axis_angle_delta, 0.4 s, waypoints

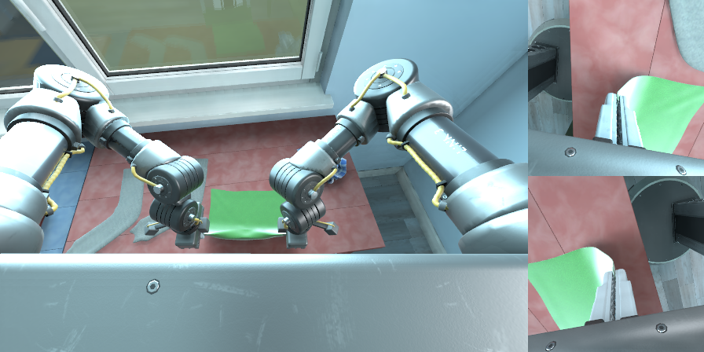R 271 -80 905, 0 0 -100, -100 0 0, 3. L 271 190 904, 0 0 -100, 100 1 0, 3. Base. Head 0 61. Camera 115 0 1550, 48 0 -88, 0 -100 0

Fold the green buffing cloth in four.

right position: 6.3 0.3 -1.0; gripper: 0.1
left position: 6.4 0.4 -1.0; gripper: 0.1
base: 0.0 0.0 0.1
head: -0.1 0.0
